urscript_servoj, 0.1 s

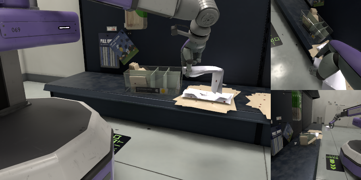R joints -37 76 88 37 -74 -90, 425 414 353, -2 -4 -100, -45 89 -3, 8, tips 15 29 122, 16 68 122, 6 35 84, -8 31 77, -18 32 69. Torso joints 198. Camera 607 -378 534, -42 86 -29, 90 44 -2
servoj([-0.6399, 1.3198, 0.088, 0.6416, -1.2951, -1.5633])
rq_move(232)
set_thumb([0.015, 0.029, 0.122])
set_index([0.016, 0.068, 0.122])
set_middle([0.006, 0.035, 0.084])
set_ring([-0.008, 0.031, 0.077])
set_little([-0.018, 0.032, 0.069])
set_torso([0.198])

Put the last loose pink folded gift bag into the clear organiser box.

servoj([-0.6835, 1.3156, 0.079, 0.6397, -1.3809, -1.6621])
rq_move(234)
set_thumb([0.015, 0.030, 0.121])
set_ring([-0.008, 0.030, 0.077])
